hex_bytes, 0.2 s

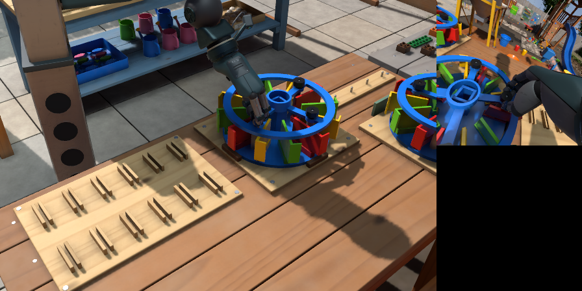R 81 574 802, 23 97 11, 43 0 -90, 17, tips 10 33 122, 23 65 125, 5 65 124. Base. Camera 680, 0 64 77, 100 0 0

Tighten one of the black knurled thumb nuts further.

8077FA8017F380F803FA480E80A7FE800800800800800800800800800
